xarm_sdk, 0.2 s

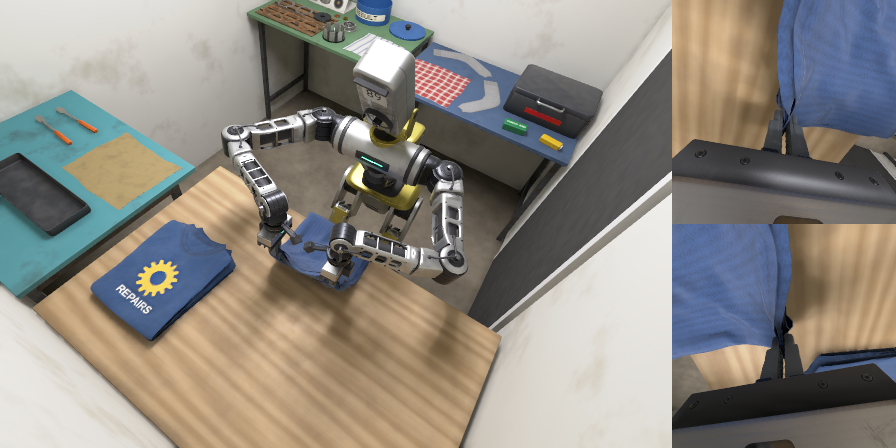R 464 -122 900, 7 0 -100, 100 4 7, 5. L 456 82 899, 7 0 -100, -100 -5 -7, 7. Base. Camera 915 274 1841, -55 -25 -80, -51 86 8
right.set_servo_cartesian([464.0, -121.8, 899.7, 176.0, 0.0, 92.6])
right.set_gripper_position(37)
left.set_servo_cartesian([456.2, 82.2, 899.4, -176.2, 0.1, -87.3])
left.set_gripper_position(51)
base.move(0.0, 0.0, 0.0)

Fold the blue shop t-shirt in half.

right.set_servo_cartesian([456.6, -121.9, 920.0, 172.0, 0.0, 92.6])
right.set_gripper_position(21)
left.set_servo_cartesian([448.6, 82.2, 919.9, -172.3, 0.0, -87.3])
left.set_gripper_position(57)
base.move(0.2, 0.0, 0.0)
